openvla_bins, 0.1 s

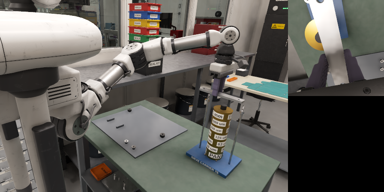R 301 -17 791, -4 93 37, -74 22 -64, 29. Base. Camera 1440, 4 -93 -37

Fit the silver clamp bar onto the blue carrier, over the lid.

130 130 128 128 128 128 46 128 128 128
